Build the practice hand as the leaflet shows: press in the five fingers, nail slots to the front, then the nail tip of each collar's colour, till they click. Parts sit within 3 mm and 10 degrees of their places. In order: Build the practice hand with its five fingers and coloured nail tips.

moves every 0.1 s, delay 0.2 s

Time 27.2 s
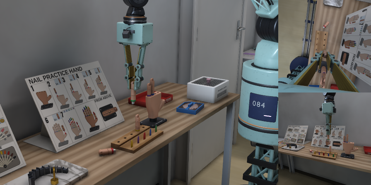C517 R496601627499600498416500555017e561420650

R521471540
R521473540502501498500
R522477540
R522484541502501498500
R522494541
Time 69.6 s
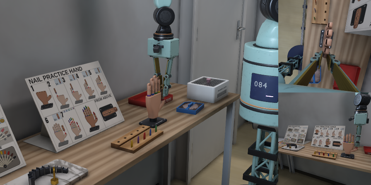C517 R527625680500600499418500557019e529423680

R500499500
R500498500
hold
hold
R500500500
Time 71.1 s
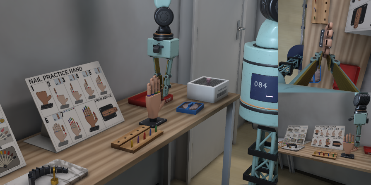C517 R527625680500600500418500557019e529423680

hold
hold
hold
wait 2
R500491500
R500481500500501500484
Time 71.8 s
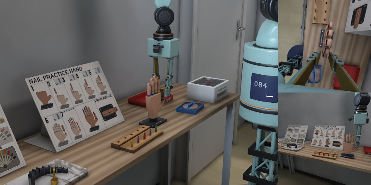C517 R527625680500600500418500557038e529423680

R500466500
R499457499500500500500
R499450496
R499451491
R496461479500499499500
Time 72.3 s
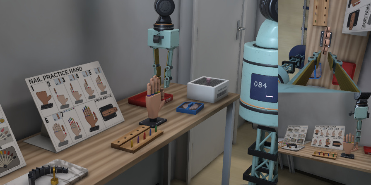C517 R526612680500600500418500558025e541410680

R494473467
R492490458500499499500
R491505455500498499500
R492522456
R493533459499499500500
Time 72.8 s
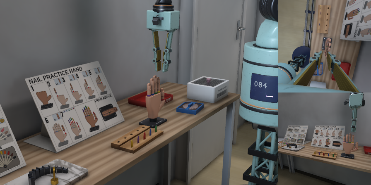C517 R524594667499600501418499557022e558396670

R493540462498499500500
R494542464498499500500
R494543464498499501500
R495543464498499501500
R495542467498499501500
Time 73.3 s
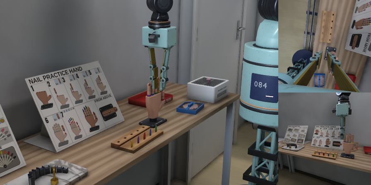C517 R520611646501600502416500555022e544411651

R495540472
R497536480499499501500
R498530488
R498521495
R499513498
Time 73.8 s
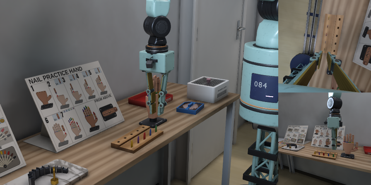C517 R518633630502600501416501553022e530431635

R500506499
hold
hold
hold
hold
